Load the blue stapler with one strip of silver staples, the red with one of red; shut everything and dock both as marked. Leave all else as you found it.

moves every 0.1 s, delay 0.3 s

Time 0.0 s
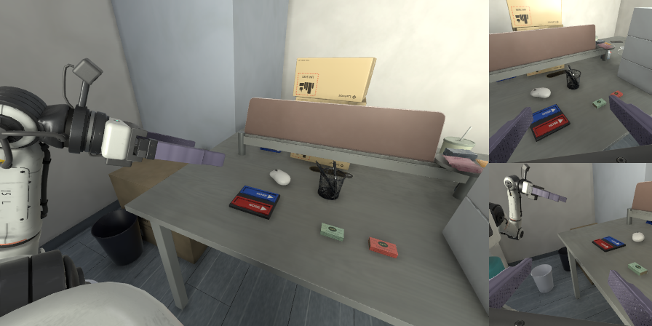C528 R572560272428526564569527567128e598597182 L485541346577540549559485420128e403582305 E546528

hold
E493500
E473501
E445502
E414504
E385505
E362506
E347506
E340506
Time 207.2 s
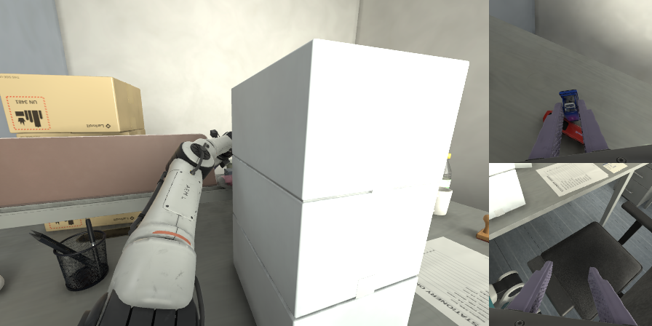C513 R577544223528579555589500455060e566517116 L462558476455560566564470571024e474522358 E572513

L499502495498498498500
L499503493497498498500
L499504491495500499500
L499505490493501500500
L500505491493501501500
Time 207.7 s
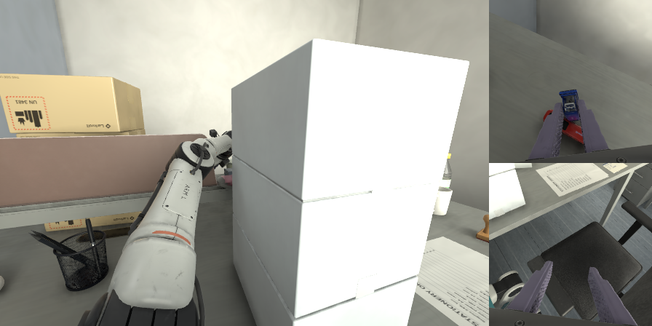C513 R577544223528579555589500455060e566517116 L462558475456561565562468572024e474522358 E572513

L500504492494501501500
hold
hold
hold
L499500500500499500500
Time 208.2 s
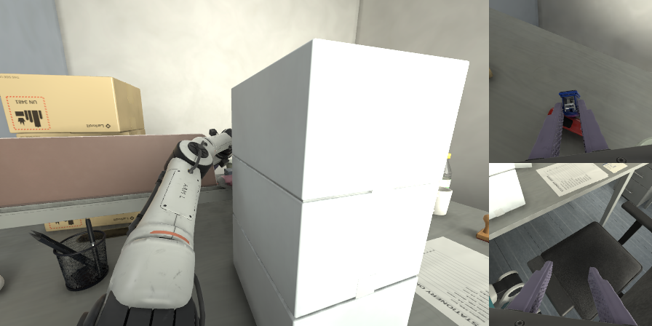C513 R577544223528579555589500455060e566517116 L462559472457566561564475573024e474521358 E572513

L498500500501498500500
L496500500502498500500
L495500500502497500500
L495500499501496500500
L496501498501496500500
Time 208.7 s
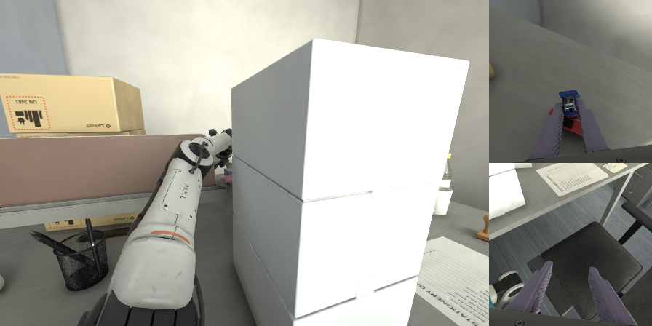C513 R577544223528579555589500455060e566517116 L461560471455566560562474574024e474522358 E572513

L497500497499499501500
L498500496497502502500
L500500495495503502500
L501500494494504503500
L502499493493506504500
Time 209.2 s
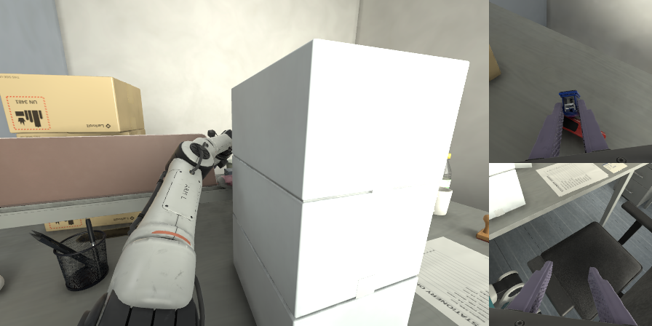C513 R577544223528579555589500455060e566517116 L459560470453566558559475576024e474522358 E572513

L502499494493506503500
L502499494493506503500
L502499495494506503500
L501498495495505503500
L501499496496504502500
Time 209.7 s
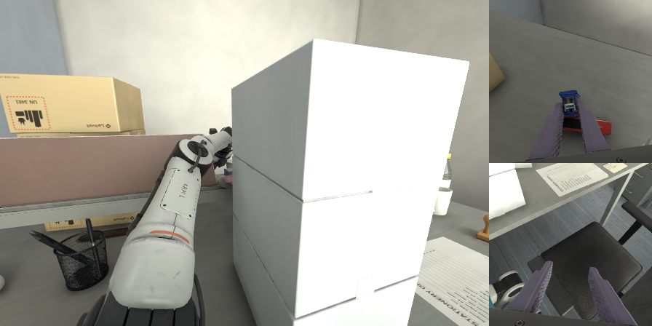C513 R577544223528579555589500455060e566517116 L459560468454570555567486573024e474521358 E572513

L501499497497503501500
L501499498498502501500
hold
L500500500
hold
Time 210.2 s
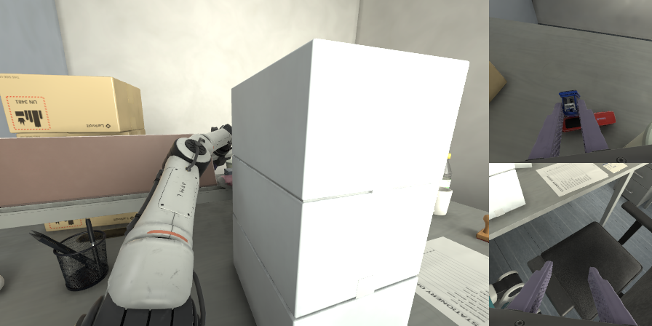C513 R577544223528579555589500455060e566517116 L460560465456573553574496568024e473520357 E572513

hold
L500500500501499499500
L500500500502497498500
L499500501504494496500
L498499502506492495500
L501500504507492493500
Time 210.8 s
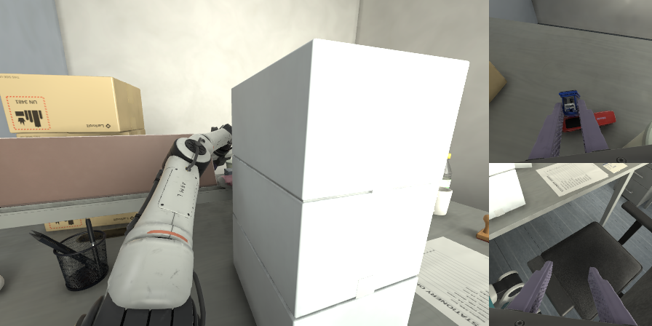C513 R577544223528579555589500455060e566517116 L460560465456573552573496568024e473520357 E572513

L504501507508493492500e498505502
L507501509508494492500
L509501509508496492500
L510500508507497492500
L509501506506497493500
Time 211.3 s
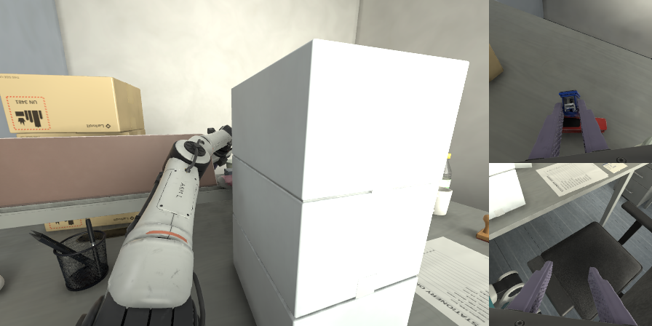C513 R577544223528579555589500455060e566517116 L461560468457572555561478576024e473521358 E572513

L508501506505496493500
L507501505504496493500
L507501503504497493500
L507500502503497494500
L506500498500498495500
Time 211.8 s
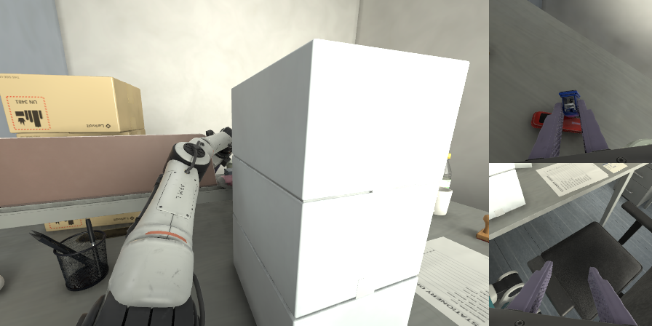C513 R577544223528579555589500455060e566517116 L465561471463570560553463576024e472522358 E572513

L506499494498500496500
L505499491497500496500
L504499491496500496500
L504498491496500497500
L503498491496500498500
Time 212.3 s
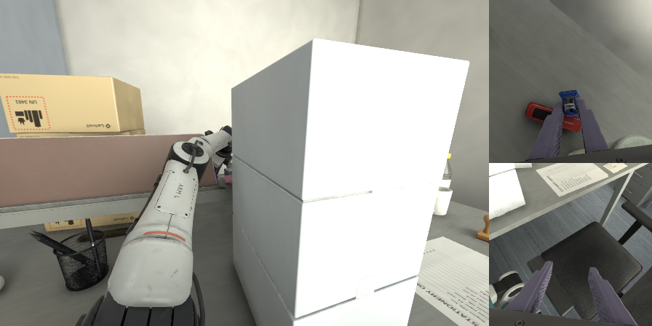C513 R577544223528579555589500455060e566517116 L469561470468573560545456578024e472522358 E572513

L503498491496500498500
L502498490496501498500
L502497490496501499500
L502497491496502499500
L502498493497502500500
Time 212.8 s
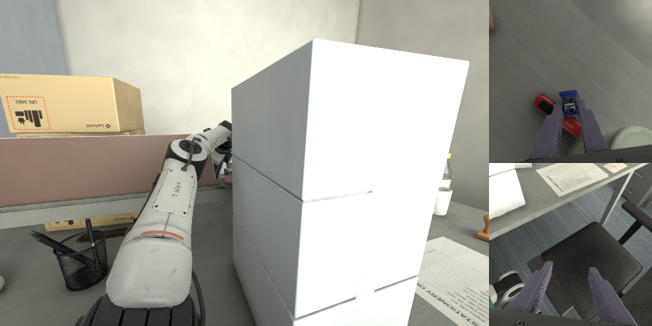C513 R577544223528579555589500455060e566517116 L470561466472579555543459581024e472521357 E572513

L501499495498501500500
hold
L500499499499500500500
hold
hold
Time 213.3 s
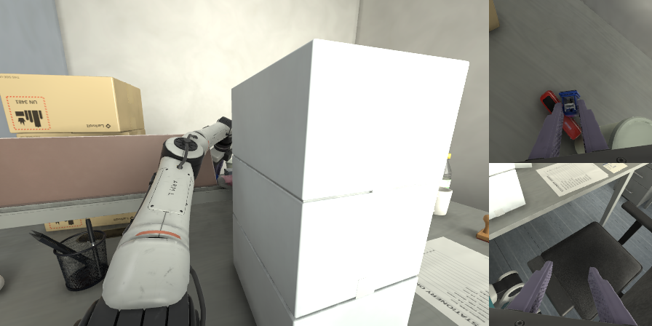C513 R577544223528579555590500455060e566517116 L471560462475582551544463582024e470519356 E572513

hold
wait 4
L500499498499503501500
L500499497497506502500
L501499495495510504500
L502498494494514506500
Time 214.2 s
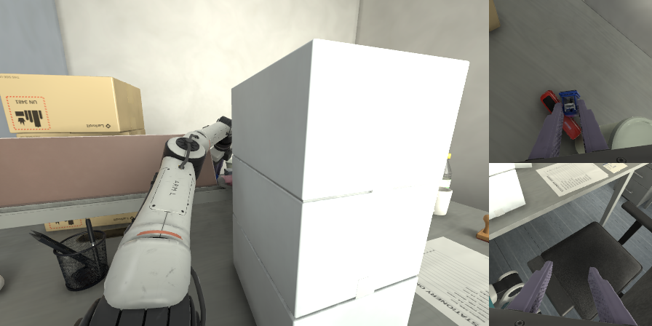C513 R577544223528579555589500455060e566517116 L471560462475583550545464582024e471519357 E572513

L503497494495516506500
L503498495495515505500
L502499497496512504500
L501499498498508503500
L501499499499504502500
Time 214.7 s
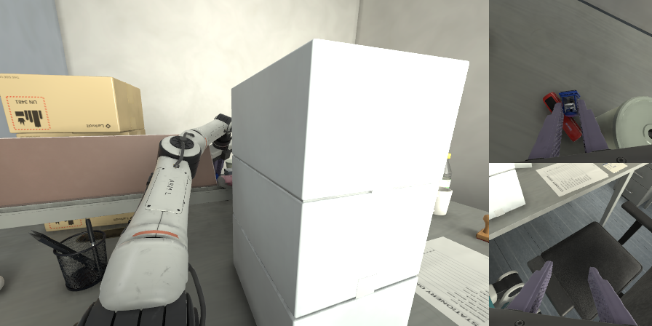C513 R577544223528579555589500455060e566517116 L472559459479585548566476572024e469518356 E572513

hold
hold
hold
L500499499499502501500
L501499498499504502500
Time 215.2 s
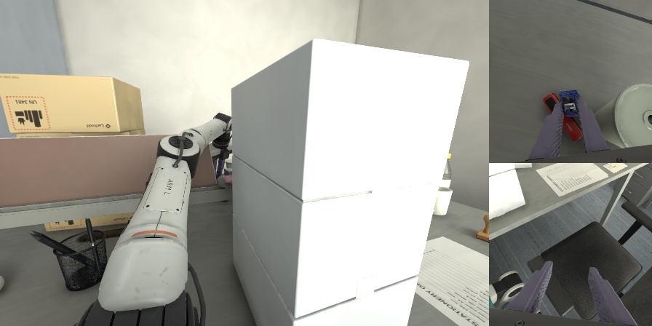C513 R577544223528579555589500455060e566517116 L473559458480586547573481565024e468518356 E572513

L502499497498508503500
L503500496496512504500
L503499495495514505500
L503499494496514505500
L503498494496515505500
